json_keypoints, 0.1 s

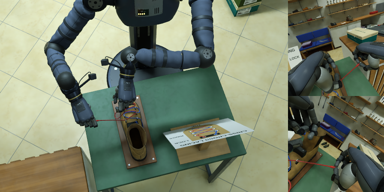R 563 -296 176, 22 23 -95, 93 23 28, 0, tips 17 37 106, 19 53 108, 7 44 65, -10 42 58, -22 41 52. L 522 -199 222, 24 -42 -88, -97 -11 -21, 7, tips 18 -31 106, 18 -64 108, 6 -43 75, -10 -40 66, -21 -39 59. Base. Camera 1085 -153 1589, -40 5 -92, 14 99 -1
{"right": {"points": [536.3, -323.5, 290.1, 553.8, -298.3, 173.7, 572.5, -293.7, 179.2], "thumb": [17.1, 36.5, 105.9], "index": [19.3, 53.0, 107.6], "middle": [6.6, 44.2, 65.1], "ring": [-9.8, 41.7, 58.0], "little": [-21.6, 40.9, 52.4]}, "left": {"points": [492.9, -148.9, 327.4, 508.2, -200.3, 219.2, 534.9, -197.3, 225.1], "thumb": [17.5, -31.1, 106.1], "index": [17.9, -63.7, 107.7], "middle": [6.3, -43.5, 74.5], "ring": [-9.6, -40.2, 66.1], "little": [-21.3, -38.8, 59.3]}, "base": [0.0, 0.0, 0.000]}

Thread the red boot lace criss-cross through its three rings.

{"right": {"points": [537.9, -343.2, 311.4, 555.5, -320.8, 194.4, 574.2, -316.1, 199.9], "thumb": [17.7, 38.6, 105.1], "index": [19.9, 49.6, 105.6], "middle": [6.6, 44.2, 65.0], "ring": [-9.9, 41.5, 58.2], "little": [-21.3, 40.9, 52.3]}, "left": {"points": [501.1, -158.2, 329.8, 511.9, -212.0, 221.9, 543.0, -208.8, 228.1], "thumb": [17.5, -26.1, 106.1], "index": [17.9, -62.7, 107.7], "middle": [6.3, -43.5, 73.5], "ring": [-9.7, -40.7, 66.5], "little": [-20.8, -38.8, 58.9]}}
